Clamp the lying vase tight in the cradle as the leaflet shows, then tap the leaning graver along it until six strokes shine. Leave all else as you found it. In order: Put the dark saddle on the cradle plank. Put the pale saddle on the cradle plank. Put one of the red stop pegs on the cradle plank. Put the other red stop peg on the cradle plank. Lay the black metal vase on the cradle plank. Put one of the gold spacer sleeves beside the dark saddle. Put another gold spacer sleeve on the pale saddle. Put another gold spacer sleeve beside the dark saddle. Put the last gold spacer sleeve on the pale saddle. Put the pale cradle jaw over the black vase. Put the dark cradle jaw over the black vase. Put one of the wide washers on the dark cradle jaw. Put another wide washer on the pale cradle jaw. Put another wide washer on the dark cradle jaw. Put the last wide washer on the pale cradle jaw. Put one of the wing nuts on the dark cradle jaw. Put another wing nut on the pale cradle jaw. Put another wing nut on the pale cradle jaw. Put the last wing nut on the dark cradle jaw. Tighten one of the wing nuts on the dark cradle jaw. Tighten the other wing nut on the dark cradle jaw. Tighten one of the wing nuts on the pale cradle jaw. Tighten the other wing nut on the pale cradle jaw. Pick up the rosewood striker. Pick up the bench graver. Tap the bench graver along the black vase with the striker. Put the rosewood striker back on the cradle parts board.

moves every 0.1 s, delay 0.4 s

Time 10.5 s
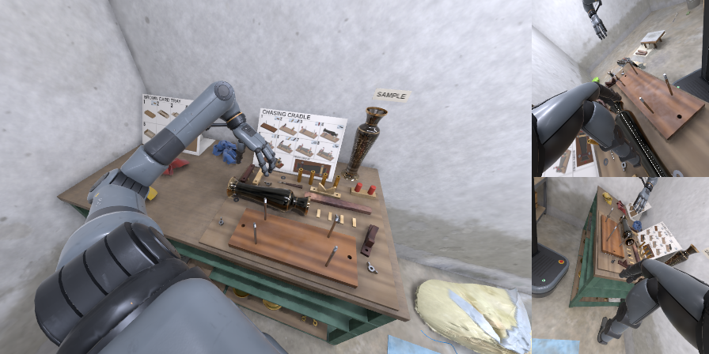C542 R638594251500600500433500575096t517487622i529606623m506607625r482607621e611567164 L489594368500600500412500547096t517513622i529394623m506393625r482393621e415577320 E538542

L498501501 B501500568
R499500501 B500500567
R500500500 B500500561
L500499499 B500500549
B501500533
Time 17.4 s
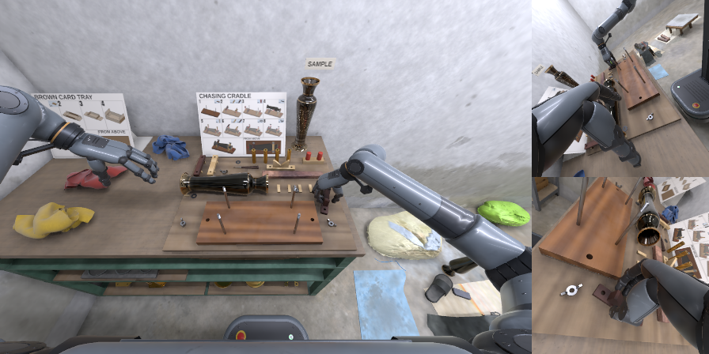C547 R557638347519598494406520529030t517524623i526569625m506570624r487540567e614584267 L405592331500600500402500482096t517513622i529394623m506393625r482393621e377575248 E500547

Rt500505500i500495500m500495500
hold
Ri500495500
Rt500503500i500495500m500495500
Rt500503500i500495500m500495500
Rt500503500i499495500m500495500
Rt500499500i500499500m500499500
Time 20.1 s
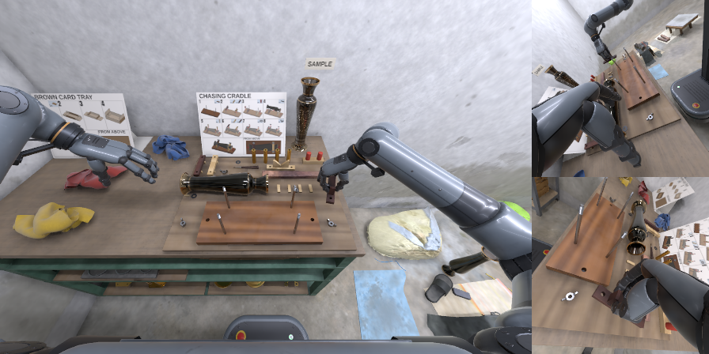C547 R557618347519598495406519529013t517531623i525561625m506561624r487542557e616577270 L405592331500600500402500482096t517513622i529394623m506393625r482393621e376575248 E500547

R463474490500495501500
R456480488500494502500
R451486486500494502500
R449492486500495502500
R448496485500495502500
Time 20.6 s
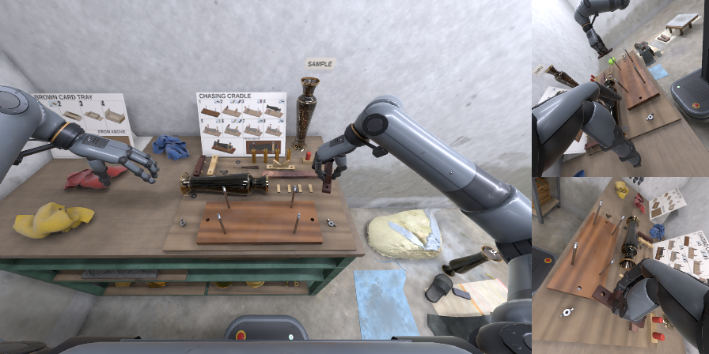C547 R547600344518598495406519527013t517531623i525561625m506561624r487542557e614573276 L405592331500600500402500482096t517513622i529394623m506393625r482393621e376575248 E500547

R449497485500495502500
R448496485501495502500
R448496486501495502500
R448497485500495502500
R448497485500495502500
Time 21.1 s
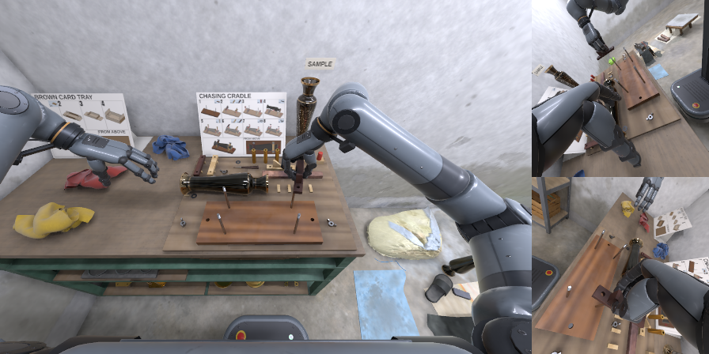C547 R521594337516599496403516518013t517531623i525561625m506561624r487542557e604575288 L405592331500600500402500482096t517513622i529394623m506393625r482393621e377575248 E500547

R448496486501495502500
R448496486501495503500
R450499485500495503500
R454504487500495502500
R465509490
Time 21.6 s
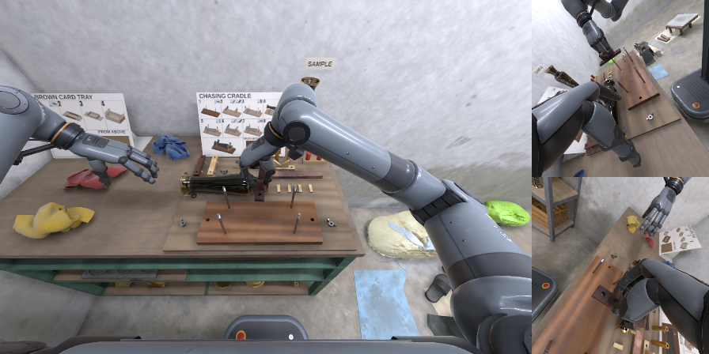C547 R493592329514599498401514508013t517531623i525561625m506561624r487542557e587575300 L405592331500600500402500482096t517513622i529394623m506393625r482393621e377575248 E500547

R481515494501499501500
R493516498
R499512500
R500507500
hold
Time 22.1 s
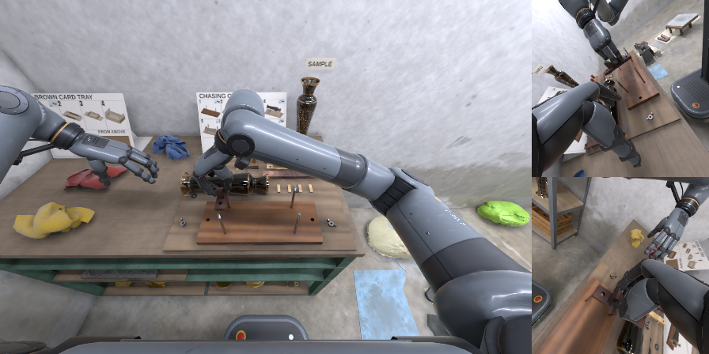C547 R468593322511599499401511500013t517531623i525561625m506561624r487542557e568575306 L405592331500600500402500482096t517513622i529394623m506393625r482393621e377575248 E500547

hold
hold
hold
hold
hold
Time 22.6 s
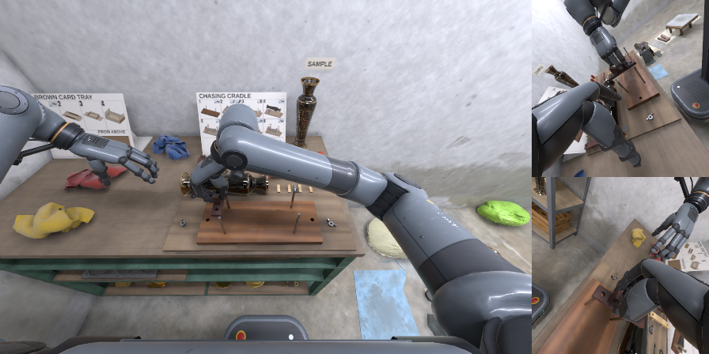C547 R466599321510599500401510500013t517531623i525561625m506561624r487542557e567577305 L405592331500600500402500482096t517513622i529394623m506393625r482393621e377575248 E500547

R500502499499499500500
R500504499
R500505499
R500505499500500499500
R500504499
R500504500
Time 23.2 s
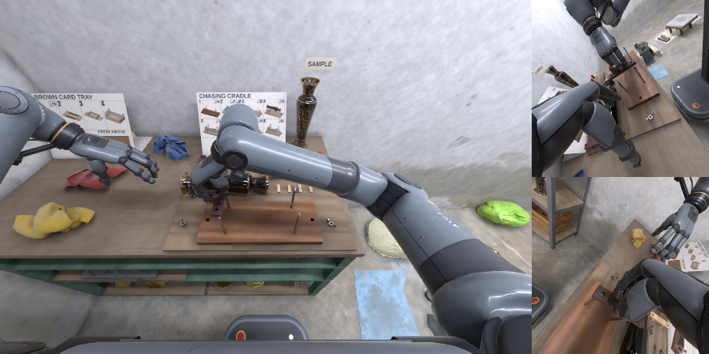C547 R466599321510599499401510499013t517531623i525561625m506561624r487542557e567577305 L405592331500600500402500482096t517513622i529394623m506393625r482393621e377575248 E500547

R500505500
R501505500
R501504500
R500504500
R500505500
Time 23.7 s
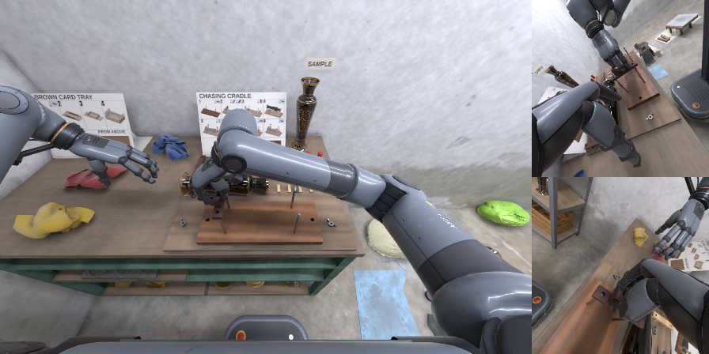C547 R466602321511599499401511499013t517531623i525561625m506561624r487542557e567578305 L405592331500600500402500482096t517513622i529394623m506393625r482393621e377575248 E500547

R500504499
hold
hold
Rt503516495r500501499
hold
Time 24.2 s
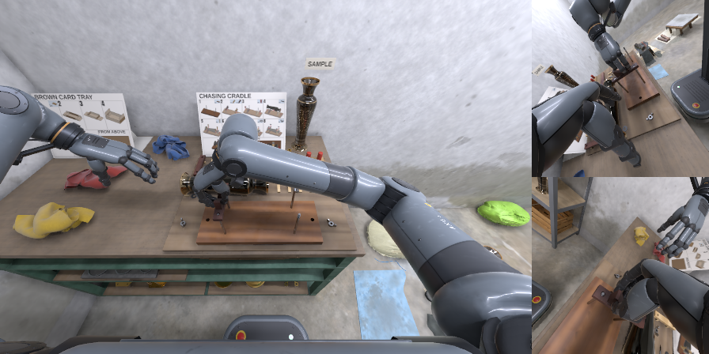C547 R466604321511599499401511499013t517531623i525561625m506561624r487542557e568579304 L405592331500600500402500482096t517513622i529394623m506393625r482393621e377575248 E500547

R500504500
R500512500
R500521500
R501529500
R501534501
R501534501
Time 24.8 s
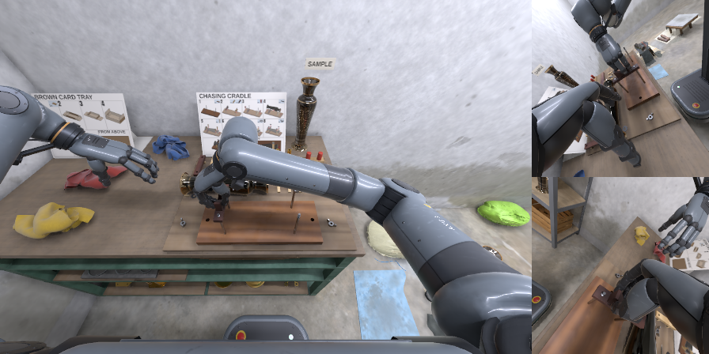C547 R466606321511599499401511499013t517531623i525561625m506561624r486543556e568580304 L405592331500600500402500482096t517513622i529394623m506393625r482393621e377575248 E500547

R500531500
R500527500
R501521499
R501514500
R501510500
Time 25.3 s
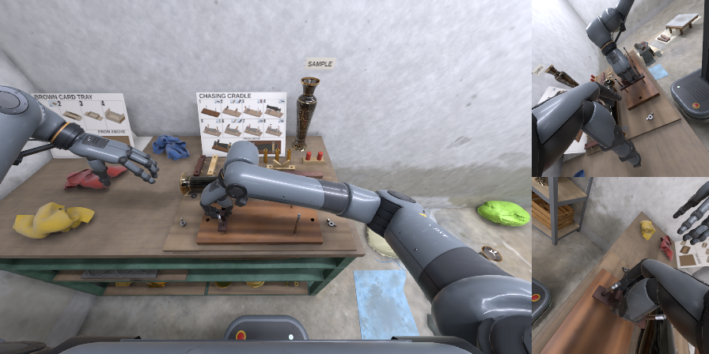C547 R466622321511599499401511499013t517531623i525561625m506561624r486543556e569586301 L405592331500600500402500482096t517513622i529394623m506393625r482393621e377575248 E500547

R500507500
R500505500
hold
hold
hold
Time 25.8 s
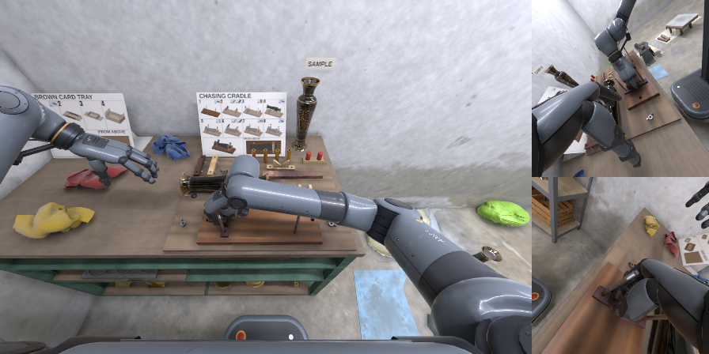C547 R466631321511599499401511499013t517531623i525561625m506561624r486543556e570590298 L405592331500600500402500482096t517513622i529394623m506393625r482393621e377575248 E500547

Re504489506
Re507473514
Re508464517
R500501500e505459517
Re502457516
Re499456514
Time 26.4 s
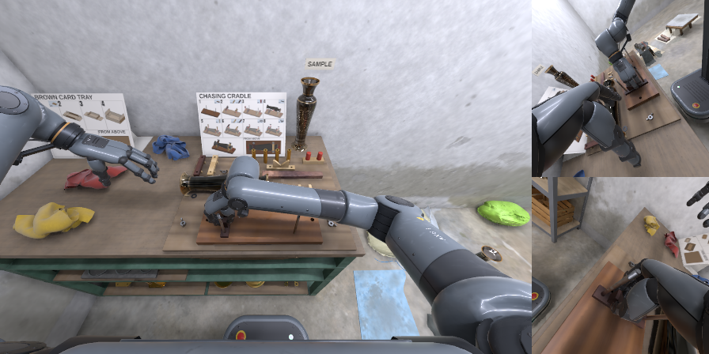C547 R466632321511599499401511499013t517531623i525561625m506561624r486543556e570588299 L405592331500600500402500482096t517513622i529394623m506393625r482393621e376575249 E500547

Re497458511
Re493457509
Re490458507
R500501499e487457505 Le500500500
Re485457502
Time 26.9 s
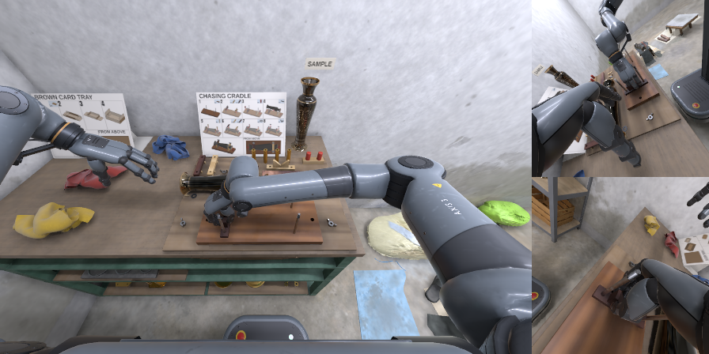C547 R466632321511599499401511499013t517531623i525561625m506561624r486543556e571567308 L405592331500600500402500482096t517513622i529394623m506393625r482393621e376575249 E500547

R500501500e486472501
Re494488500
hold
hold
hold
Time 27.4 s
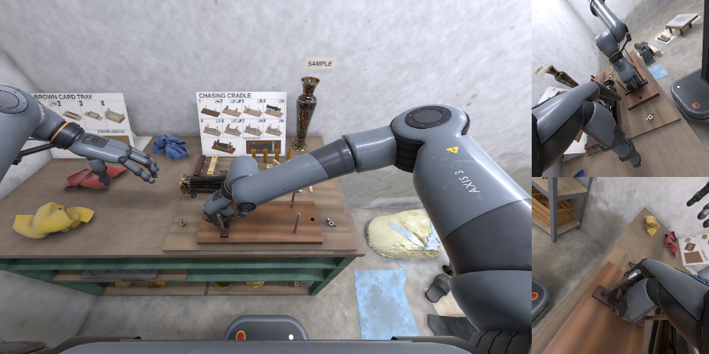C547 R466631321511599499401511499013t517531623i525561625m506561624r486543556e565544311 L405592331500600500402500482096t517513622i529394623m506393625r482393621e376574249 E500547

R500500499t501513496i499492497m500494498
Rt500505499i500497499m500498499
R500499500t500499500i500501500m500501500
Rt500499500i500501500m500501500
R500499500t500498500i500502500m500502500
R500497500t500498500i500502500m500502500
R500490500t500495500i501506500m500505500r500499501
R500482499t500495500i501506500m500506500r500499505
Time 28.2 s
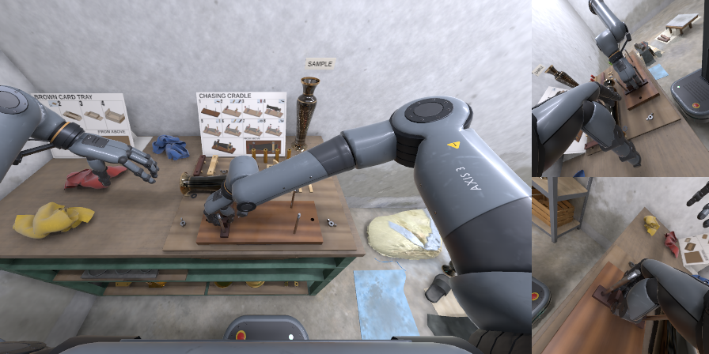C547 R466631321511599499401511499015t517530623i525562625m506562624r486543556e564541311 L405592331500600500402500482096t517513622i529394623m506393625r482393621e377575248 E500547

R500470500t500497500r500497506
R501460501r500498507e508478495
R504456504i500501500r500499505e510477494
R507458509500501500500r500500504e513480493
R512465516501505500500e515482492
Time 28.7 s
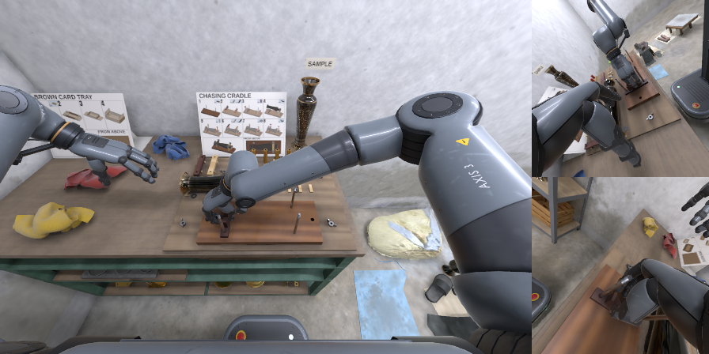C547 R466626321511599499401511499027t517525623i525568625m506568624r487542559e565539311 L405592331500600500402500482096t517513622i529394623m506393625r482393621e377575248 E500547

R516473521503511500500
R520483526504517500500r500500501
R522493529505522499500
R526503533506524499500
R528508537507524499500
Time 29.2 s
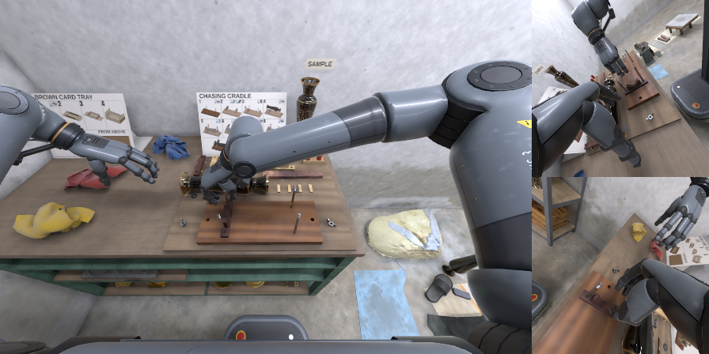C547 R470605326511599500401511505029t517524623i526570625m506570624r487540566e571528307 L405592331500600500402500482096t517513622i529394623m506393625r482393621e377575248 E500547

R530512539507524499500
R531514541507525499500
R531515541507525500500
R531515541507524500500e505513502
R531514541507524499500
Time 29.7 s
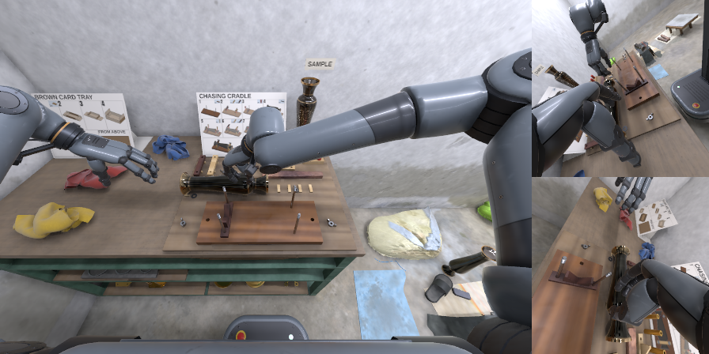C547 R483604344513599506411509545029t517524623i526570625m506570624r487540567e579524304 L405592331500600500402500482096t517513622i529394623m506393625r482393621e377575249 E500547

R530513541507524499500
R530515541507524499500
R531515542508525499500
R531515541507525499500e489516507
R529514539507523499500e487516507
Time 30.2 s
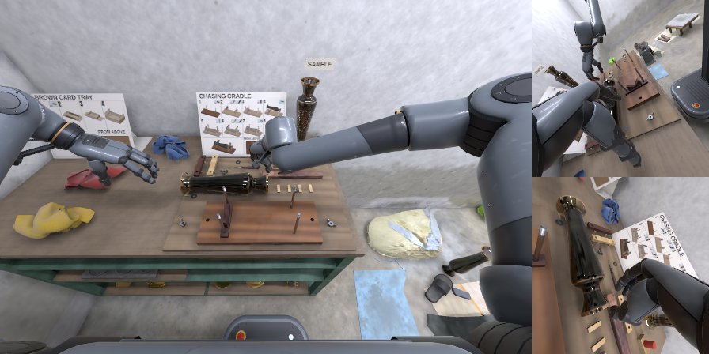C547 R500612366518598510441503581029t517524623i526570625m506570624r487540567e582530304 L405592331500600500402500482096t517513622i529394623m506393625r482393621e377575248 E500547

R525511534506520499500e486516507
R521510528505517500500e487515506
R515507520504512500500e490510504
R510505513503508499500
R505503508502505499500
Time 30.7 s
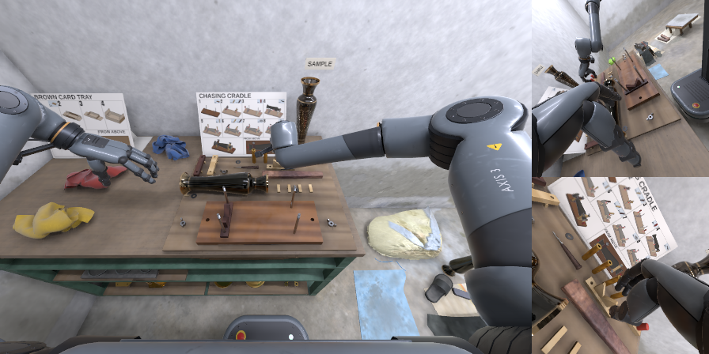C547 R516619388525596513481492598029t517524623i526570625m506570624r487540567e578539307 L405592331500600500402500482096t517513622i529394623m506393625r482393621e377575248 E500547

R504502505501503500500
hold
hold
R500500500
hold
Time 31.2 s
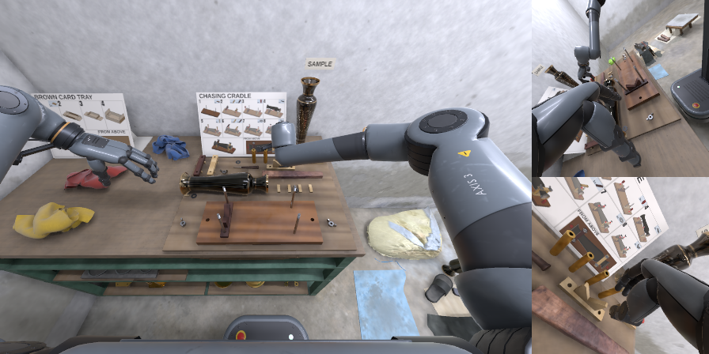C547 R522622397528595513499487599029t517524623i526570625m506570624r487540567e573545310 L405592331500600500402500482096t517513622i529394623m506393625r482393621e377575248 E500547

hold
R498508499
R497517499
R497526499
R498528499
R498526499e493514501
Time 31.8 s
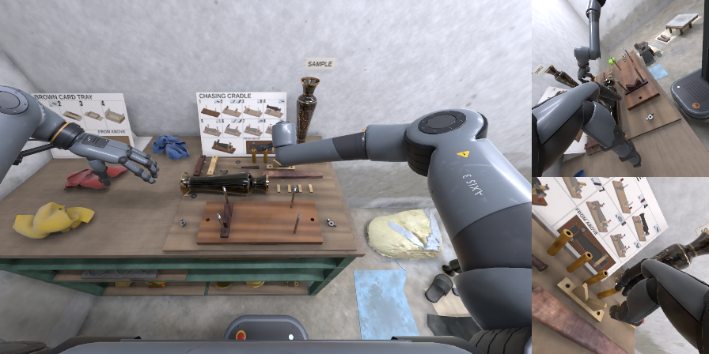C547 R523623397528595513499487599029t517524623i526570625m506570624r487540567e573545310 L405592331500600500402500482096t517513622i529394623m506393625r482393621e377575248 E500547

R499520500e493510501
R500513500
R500508499
hold
hold
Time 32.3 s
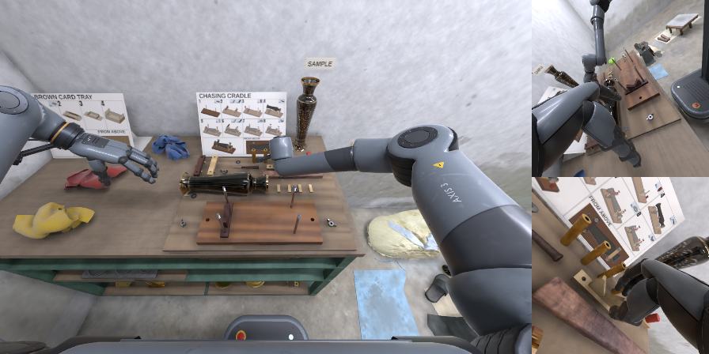C547 R521636397528595513499487599029t517524623i526570625m506570624r487540567e570553310 L405592331500600500402500482096t517513622i529394623m506393625r482393621e377575248 E500547

Rt500499501
hold
Rt500501500i500497500m500498500
Rt500505500i500495500m500496500
Rm500496500
Ri500495500m500496500
Rt500504500i500495500m500496500
Rt500504500i499495500m500496500
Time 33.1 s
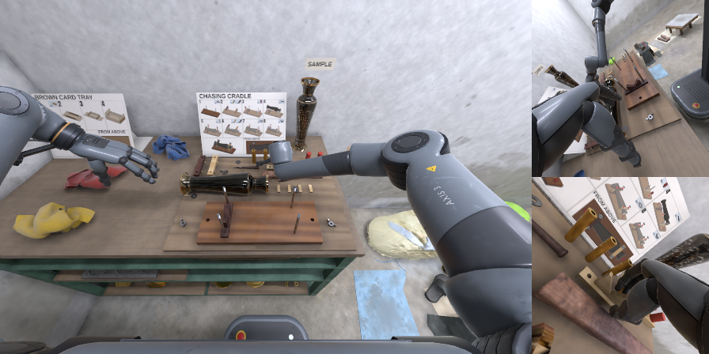C547 R521639397528595513499487599028t517525624i526569625m506569624r487540567e569555310 L405593331500600500402500482096t517513622i529394623m506393625r482393621e377575248 E500547

Rt500504500i499494500m500496500
Rt500504500i499494500m500495500
Rt500504500i499494500
Rt500502500i500499499m500495500
Rt500499500m500495500
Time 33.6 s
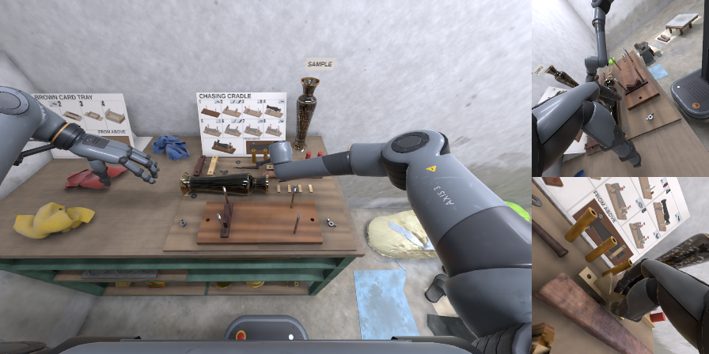C547 R521639397528595513499487599014t517532624i525562625m506563624r487540567e569555310 L405593331500600500402500482096t517513622i529394623m506393625r482393621e377575248 E500547

Rt500504499i500495499m500499500
Rt501513496i499491498m500497498r500500498
Rt502520493i499489497m500494496r500500497
Rt503522492i499488495m500492495
R501499500r500500497
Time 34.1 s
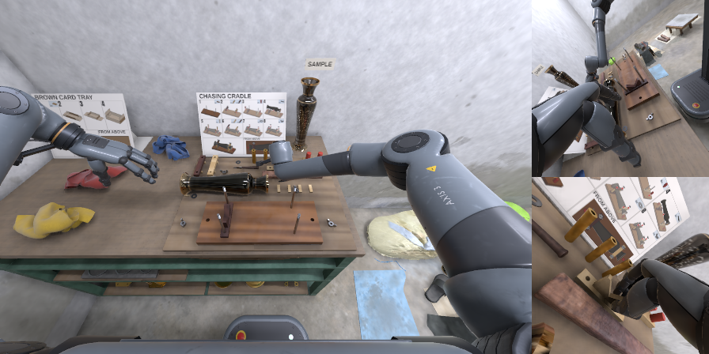C547 R521639397528595513499487599008t517533624i524558625m506557625r487540567e569555310 L405593331500600500402500482096t517513622i529394623m506393625r482393621e377575248 E500547

R501491500m500492496r500500497
R500482500
R500472498i499489496r500500497
R500467495
R500465492e511477497
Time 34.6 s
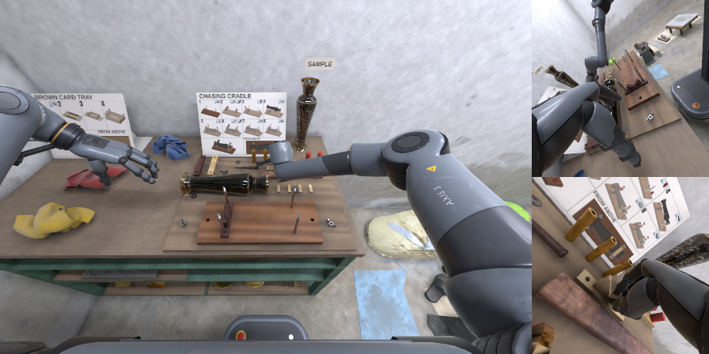C547 R521639397528595513499487599005t516535623i524556625m506557624r487540564e569555310 L405593331500600500402500482096t517513622i529394623m506393625r482393621e377575248 E500547

R501467489i499488496r500501497e511476496
R501470486500498500500e514477494
R501473484499493499500e517478492
R502475480499485499500
R502477477499478499500r500501499
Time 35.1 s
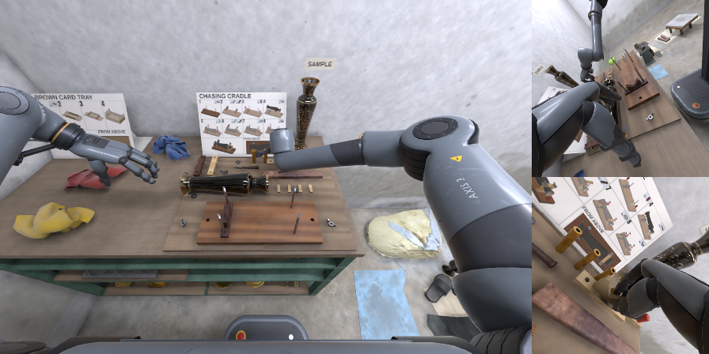C547 R521625395527595513499486599005t516535623i524556625m506557624r487540560e573547310 L405593331500600500402500482096t517513622i529394623m506393625r482393621e377575248 E500547

R503479472499474499500
R502482470499474499500
R502485466498473499500
R502486464498473499500e530484472
R503487462498473499500e526483471
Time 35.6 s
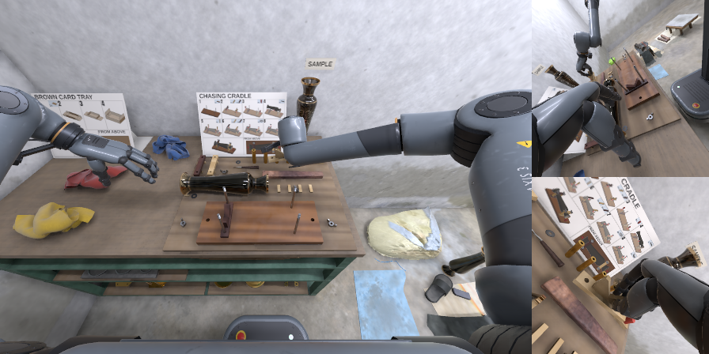C547 R522610385525595518479487597005t516535624i524556625m506557624r487542557e586535304 L405593331500600500402500482096t517513622i529394623m506393625r482393621e377575248 E500547

R503488461499473499500e524484470
R503489462498474499500
R503489462498474499500
R503488462498473499500
R503488463498473499500
